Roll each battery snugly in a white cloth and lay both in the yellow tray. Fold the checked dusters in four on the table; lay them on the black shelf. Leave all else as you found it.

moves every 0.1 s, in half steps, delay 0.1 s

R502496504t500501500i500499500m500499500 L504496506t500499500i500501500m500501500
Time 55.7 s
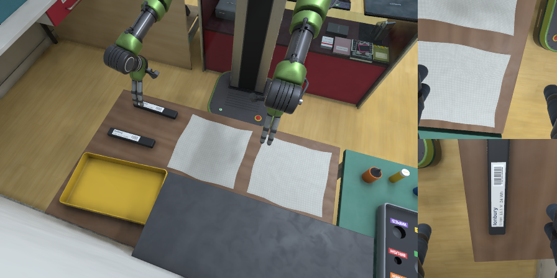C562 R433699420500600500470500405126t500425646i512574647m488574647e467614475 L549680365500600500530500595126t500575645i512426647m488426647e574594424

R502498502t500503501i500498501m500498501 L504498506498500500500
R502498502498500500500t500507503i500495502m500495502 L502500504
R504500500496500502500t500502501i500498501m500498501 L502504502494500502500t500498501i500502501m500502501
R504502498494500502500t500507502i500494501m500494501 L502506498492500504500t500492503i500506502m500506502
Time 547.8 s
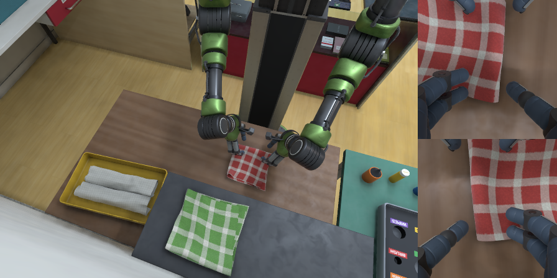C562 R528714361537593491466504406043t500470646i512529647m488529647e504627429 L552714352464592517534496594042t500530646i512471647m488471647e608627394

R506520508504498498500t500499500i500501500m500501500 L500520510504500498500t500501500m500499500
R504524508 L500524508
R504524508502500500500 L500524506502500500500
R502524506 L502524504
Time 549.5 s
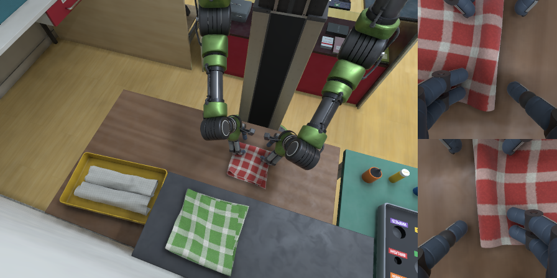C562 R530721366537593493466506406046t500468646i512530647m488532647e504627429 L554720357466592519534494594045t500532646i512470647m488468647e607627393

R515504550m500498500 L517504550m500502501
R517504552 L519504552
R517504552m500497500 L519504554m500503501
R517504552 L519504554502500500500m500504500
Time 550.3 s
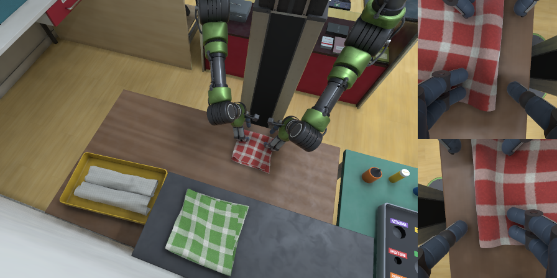C562 R535721381537593493466506406046t500468646i512530647m488531646e503626443 L559720372466592518534494594045t500532646i512470647m488469647e616627405

R515504548500500500500 L517504548500500500500
R515504544496500500500 L515506544496500502500
R513506542492500502500 L513506542492500504500
R513510540480500506500 L513510540482500506500
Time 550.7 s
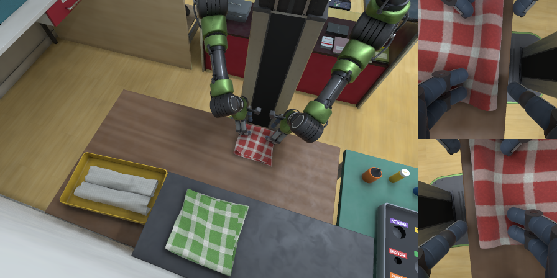C562 R537721388537593491466504406045t500468646i512530647m488531647e501625449 L561721379465592517534495594044t500532646i512470647m488470646e621625411

R511514538470500511500 L513512540472500510500
R511516538464500513500 L513514538464500513500
R509516536462500513500i500501500 L513516534462500515500t500501500i500499500
R507516532464500513500m500496500 L513516530462500515500m500503500
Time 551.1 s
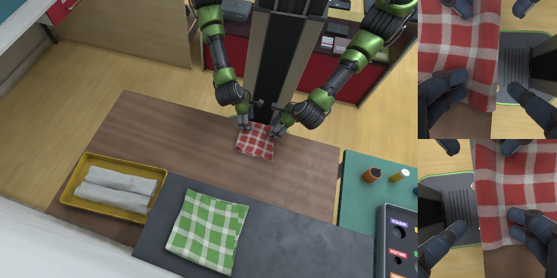C562 R539722393531592477466489406046t500468646i512530647m488533647e495622459 L562722385461592504534510593045t500532646i512470647m488469647e630623417

R506516528464500513500t500499500m500495499 L510516528464500515500m500503500
R504516524464500513500 L510516524464500513500i500499500
R504516524464500513500t500498500i500501500 L510514522464500513500t500501500i500498500
R504514520464500511500m500494499 L508514520464500513500
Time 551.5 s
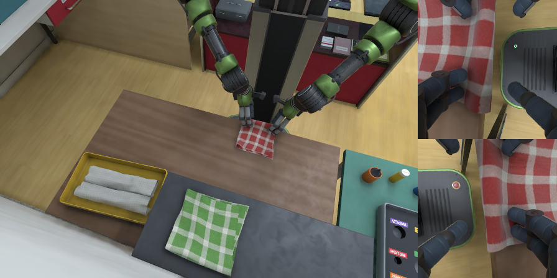C562 R540724397524588458468466411048t500468646i512531647m488534647e481619461 L564724389454587484532533589048t500532646i512469647m488466647e644618416

R504514520466500511500i500502500 L508514518466500515500t500501500
R506512516468500509500 L506512516468500513500t500501500
R506512514472500508500i500501500 L504510514472500512500
R506508512478500504500m500494499 L502508512478502510500m500506499
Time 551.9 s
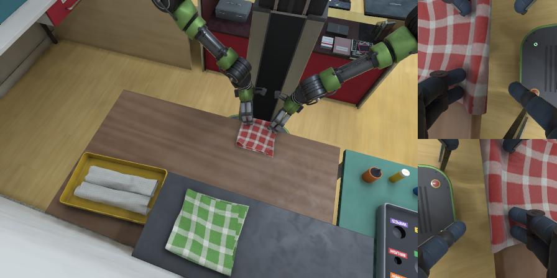C562 R540726399517579442472447420050t500467646i512532647m488533647e467618448 L565726391448579467529552580049t500533646i512468647m488466647e653616400

R504506510482500502500 L502506510486502508500
L500504508492500506500
Rm500495499
R502502504
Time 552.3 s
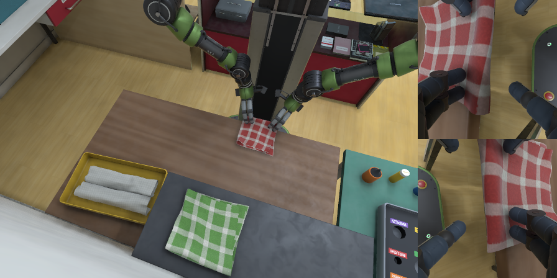C562 R541727400516573433473438426049t500467646i512533647m488532646e464618436 L565727392444573460527562574049t500533646i512468647m488467647e652616384

Lm500505499
hold
hold
hold
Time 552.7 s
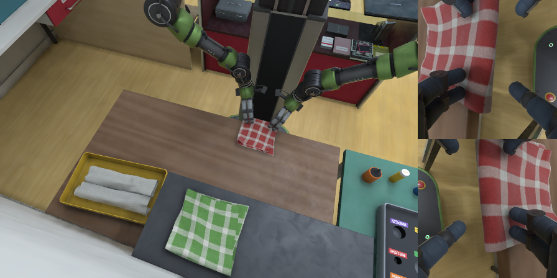C562 R541727401516572432473437427049t500467646i512533647m488532646e464618435 L565727392444572459526563573049t500533646i512468647m488468646e651616383

R498498500500500502500t500499500i500501500m500497500 L500498500t500501500i500499500m500503500
R496494498t500497500i500503500m500499500 L500496498500500498500t500503500i500497500m500501500
R492492496502502504500m500500499 L502492494
R490490494t500496500i500503500m500503500 L500492492t500504500i500496500m500498500
R490492488m500505500 L498494486m500497500
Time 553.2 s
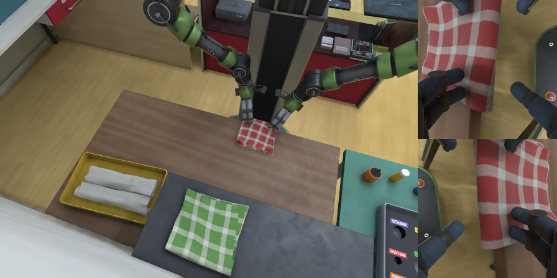C562 R540726400514573433474437427052t500464646i512535647m488531646e464618436 L565726391444572459527563573052t500536646i512466647m488468646e652616384

R492496484t500497500i500503500m500506501 L496498482t500503500i500497500m500494500
R492500478i500503500m500505501 L494500478498500500500i500497500
R492502476 L492502476i500498500m500496500
R492502472t500499500 L492502472t500501500
